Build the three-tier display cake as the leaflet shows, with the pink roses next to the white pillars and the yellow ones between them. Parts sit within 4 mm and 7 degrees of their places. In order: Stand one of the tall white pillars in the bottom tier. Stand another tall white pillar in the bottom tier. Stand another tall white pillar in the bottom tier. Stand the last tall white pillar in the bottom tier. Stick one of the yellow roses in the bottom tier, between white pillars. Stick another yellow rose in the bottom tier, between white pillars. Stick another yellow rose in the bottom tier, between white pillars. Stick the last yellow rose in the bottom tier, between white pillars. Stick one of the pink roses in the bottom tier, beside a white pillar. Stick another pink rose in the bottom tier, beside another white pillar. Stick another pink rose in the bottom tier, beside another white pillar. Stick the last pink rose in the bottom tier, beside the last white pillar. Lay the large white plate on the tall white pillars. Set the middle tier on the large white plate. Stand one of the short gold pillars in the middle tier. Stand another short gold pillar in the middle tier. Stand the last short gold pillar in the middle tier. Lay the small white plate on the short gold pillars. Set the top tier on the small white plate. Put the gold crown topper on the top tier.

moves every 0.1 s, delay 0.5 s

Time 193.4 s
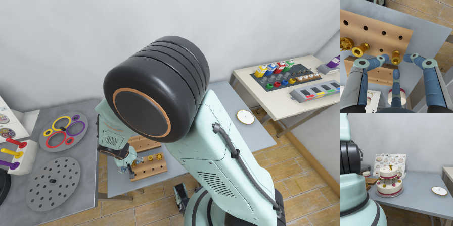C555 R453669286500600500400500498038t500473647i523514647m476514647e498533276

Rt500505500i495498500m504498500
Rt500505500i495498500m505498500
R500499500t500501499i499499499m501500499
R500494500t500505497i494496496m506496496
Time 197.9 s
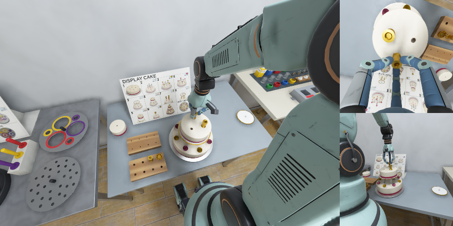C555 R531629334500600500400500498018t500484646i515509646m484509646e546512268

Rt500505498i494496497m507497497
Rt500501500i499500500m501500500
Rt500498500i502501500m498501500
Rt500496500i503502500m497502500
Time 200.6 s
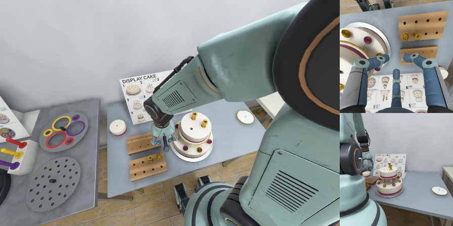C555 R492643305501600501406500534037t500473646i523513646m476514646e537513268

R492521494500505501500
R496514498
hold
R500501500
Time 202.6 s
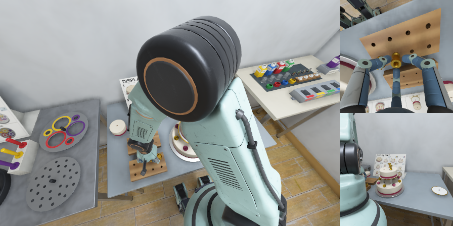C555 R475672292500600500415500552029t500479646i520511646m480512646e508530281

R500487500t500506497i494497497m508495496
R501477500t500509496i492495496m511494495
R503470502
R512464506499499500500
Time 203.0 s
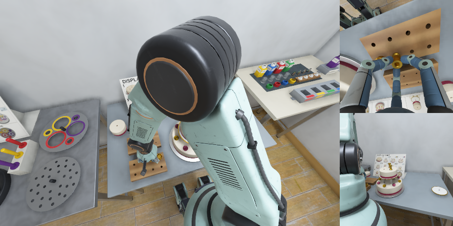C555 R475672292500600500415500552021t500483647i517510647m483510647e508530281

R521461510499498499500t500507497i491496496
R527460513500497499500m509493495
R529463515500497500500t500509496i489495494m510492494
R532465516500497500500t500510496i488494494m512492494
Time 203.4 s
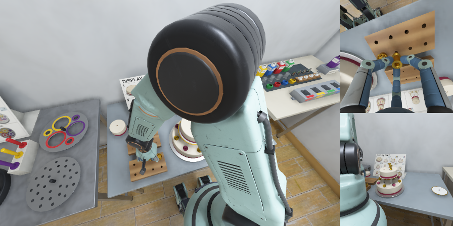C555 R475665293499600501415499552019t500484646i516509646m484510646e512526278

R533468516500497499500
R535468518500497499500m513492493
R535469518500497499500t500510495
R536470519500497499500
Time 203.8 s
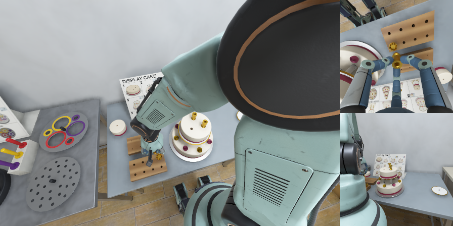C555 R485648297500600500413500549019t500484646i516509646m484510646e527517271

R537472519500498499500
R540475520500497499500
R539479520500497499500
R535487519500498499500
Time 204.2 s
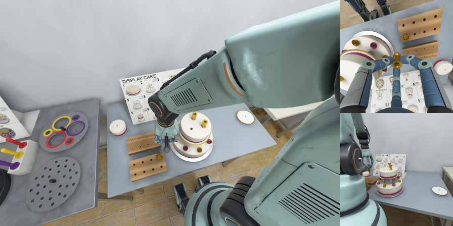C555 R499634305499600500411499545018t500485646i516509646m484510646e543511262

R529496516501498499500
R519505511
R510510505500499499500
R504508502
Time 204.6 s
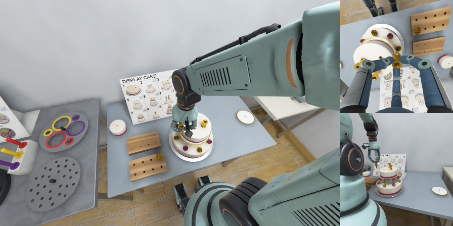C555 R515622313499600500409499541018t500485646i516509646m484510646e551509253

hold
hold
hold
R500505500
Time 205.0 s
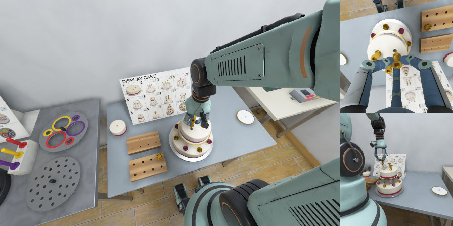C555 R526621319499600500408500539018t500485646i516509646m484510646e550509251

R501509500
R501510500
R501509500
R500509500
R500509500
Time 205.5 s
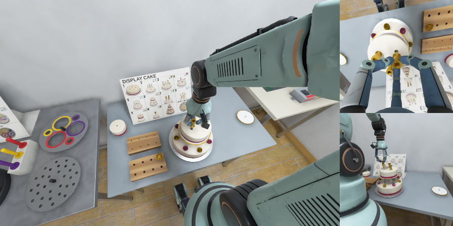C555 R527622319500600500408500539018t500485646i516509646m484510646e550509253

R500509500
R501508500
R501506500
R500504500
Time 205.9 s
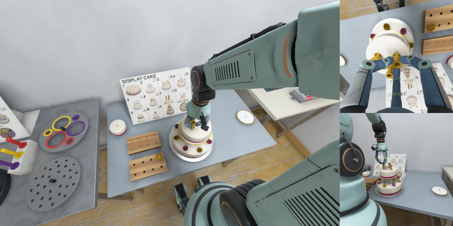C555 R527626319500600500408500539018t500485646i516509646m484510646e549509255

hold
hold
R500501500t500507497i491495496m510494496
Rt500502499i497498499m503498499
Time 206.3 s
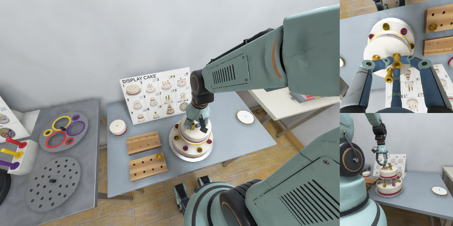C555 R527630319500600500408500539018t500485646i516509646m484510646e548510258

Rt500499500i501501500m499500500
Rt500497500i503502500m497501500
Rt500495500i504503500m496502500
Rt500490500i507505500m492504500
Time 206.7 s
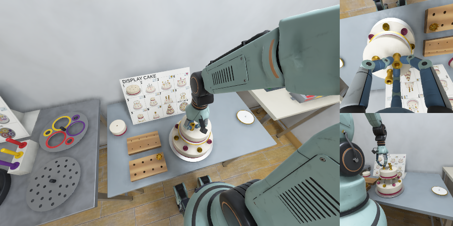C555 R527631319500600500408500539018t500485646i516509646m484510646e548510259

Rt500492500i504503500m495503500
hold
R500499500i501500501
R500493500
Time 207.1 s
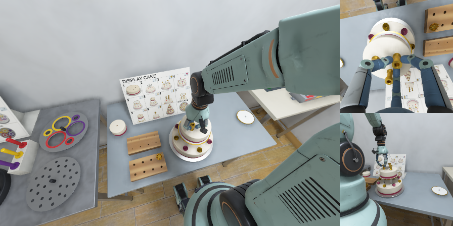C555 R527631319500600500408500539024t500482646i518510646m482511646e548510259

R500485500
R503476500
R509472500
R526481502
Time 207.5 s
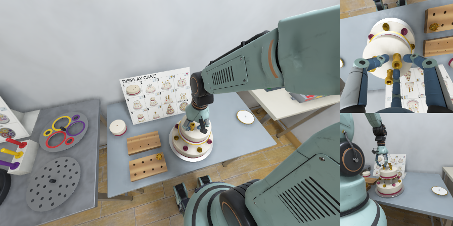C555 R527631319500600500408500539037t500473646i523513646m477514646e548510259

R543494505
R550508509
R550517511
R549522513
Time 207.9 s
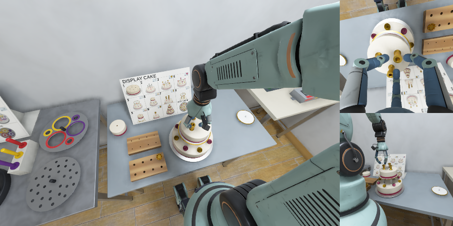C555 R528624319500600500408500539038t500473646i524513647m477514646e549509254

R547525514
R547526516
R546527517
R544526518
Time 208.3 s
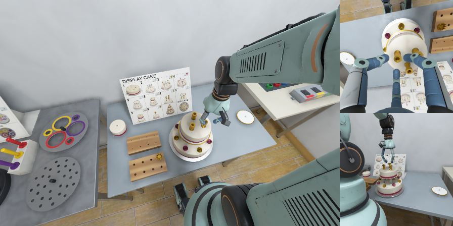C555 R546623322499600500408499539038t500473646i524513647m477514646e549509251

R544527519
R544528520
R543528521t500494500i505504500m494503500
R543528523t500482500i516509500m484509500
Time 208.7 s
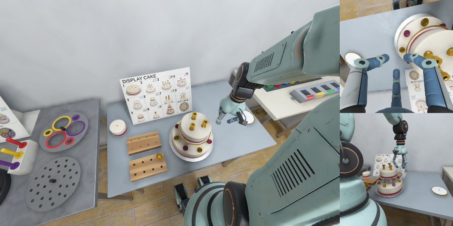C555 R566633329499600499408500539038t500473646i524513647m477514646e550511265

R542528523t500471500i525515500m475514500
R542529524t500466500i531518500m470517500
R541529525501500500500t500471500i527516499m473515500
R540528525
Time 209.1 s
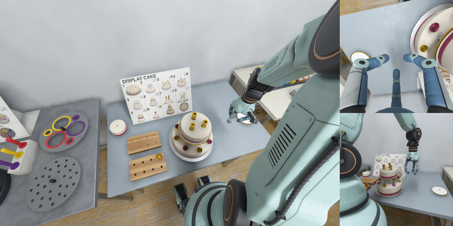C555 R585644337500600499408500539038t500473646i524513647m476514646e558517282

R539528525t500492499i507504499
R539530527
R537530527t500499500
R531526523
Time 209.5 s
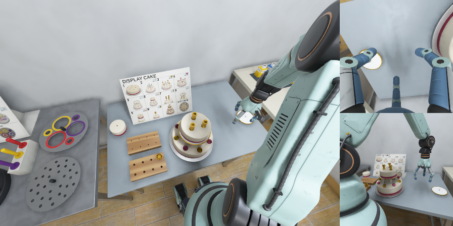C555 R603656348500600499408500539106t500438647i553530648m448530647e570528297

R525523519t500501500
R516519514
R510515509
R504508504
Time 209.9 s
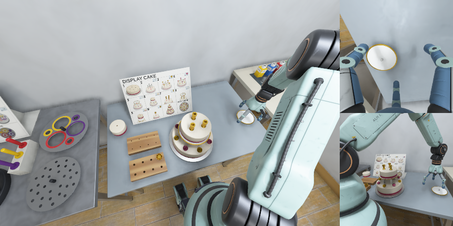C555 R620668359499600499408499539132t500426646i564537647m436537647e582543308

hold
hold
hold
R501505501
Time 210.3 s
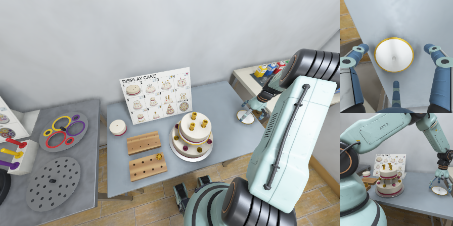C555 R629677367499600500408499539131t500426647i564537647m436537647e590556314

R501509501
R501512501
R500513501
R500512500
